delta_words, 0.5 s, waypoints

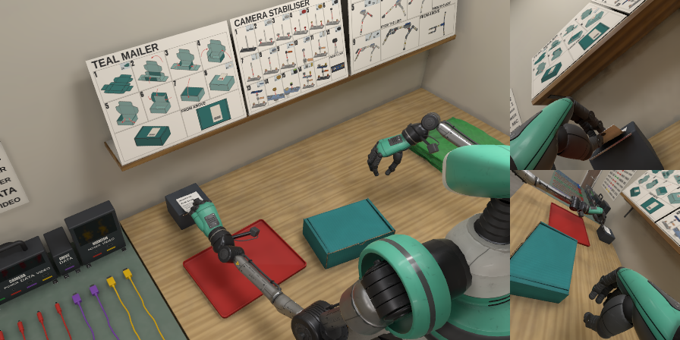R 394 1017 1134, -9 100 0, -99 -9 -4, 22, tips 15 28 124, 21 65 125, 4 66 125, -13 65 122, -27 68 109. L -198 1073 1036, -48 50 72, 27 87 -42, 0, tips 15 -41 124, 26 -50 125, 5 -51 125, -10 -41 57, -22 -41 52. Base. Camera 2019, -1 66 75, 100 2 0

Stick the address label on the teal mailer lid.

R left 1 cw 1 open 1t500500500i500500500m500500500r500500500l500500500 L right 18 up 54 near 29 tipaway 0t504471485i493514493m499515491r499499499l500500500 B500500500
